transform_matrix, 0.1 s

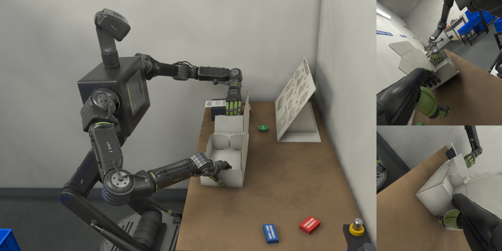R 447 -146 20, 35 7 -93, -3 100 7, 6, tips 14 49 123, 21 70 124, 4 70 125, -13 70 121, -27 70 109. L 438 288 89, -1 -36 -93, 0 93 -36, 64, tips 15 -7 124, 21 -86 125, 4 -87 125, -12 -87 122, -28 -89 109. Base. Camera 627 -1203 884, -23 85 -48, 97 20 -11
right matrix: -0.937 -0.027 0.349 0.447 -0.001 0.997 0.073 -0.146 -0.350 0.068 -0.934 0.020; gripper: 0.006; thumb: 0.014 0.049 0.123; index: 0.021 0.070 0.124; middle: 0.004 0.070 0.125; ring: -0.013 0.070 0.121; little: -0.027 0.070 0.109
left matrix: -1.000 0.001 -0.007 0.438 0.003 0.932 -0.363 0.288 0.006 -0.363 -0.932 0.089; gripper: 0.064; thumb: 0.015 -0.007 0.124; index: 0.021 -0.086 0.125; middle: 0.004 -0.087 0.125; ring: -0.012 -0.087 0.122; little: -0.028 -0.089 0.109
base: 0.000 0.000 0.000

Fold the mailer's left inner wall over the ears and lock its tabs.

right matrix: -0.935 -0.028 0.353 0.447 -0.003 0.997 0.072 -0.146 -0.354 0.066 -0.933 0.013; gripper: 0.000; thumb: 0.014 0.060 0.119; index: 0.021 0.068 0.124; middle: 0.004 0.069 0.124; ring: -0.013 0.067 0.121; little: -0.027 0.071 0.109
left matrix: -1.000 0.001 -0.007 0.439 0.004 0.873 -0.487 0.251 0.005 -0.487 -0.873 0.077; index: 0.021 -0.085 0.125
